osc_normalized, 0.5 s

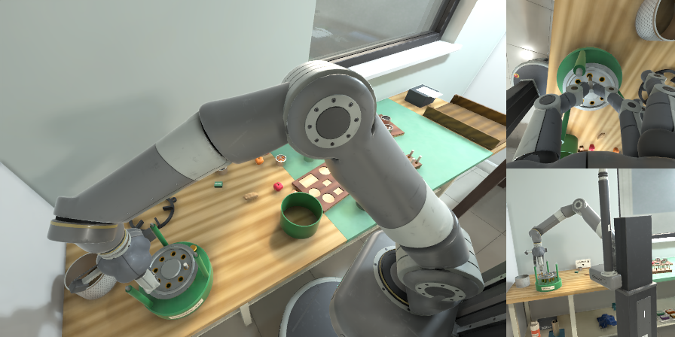R 540 390 176, 5 -1 -100, 99 -9 5, 3, tips 0 -13 175, 30 96 176, 0 13 177, -30 96 176. Camera 184 353 767, 48 -50 -72, -74 -67 -4

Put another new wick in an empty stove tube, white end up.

[-0.001, 0.001, -0.118, 0.000, 0.000, 0.000, 1.00, 0.000, 0.032, -0.019, 0.000, -0.012, 0.011, 0.000, -0.038, -0.032, 0.000, -0.018, 0.007]
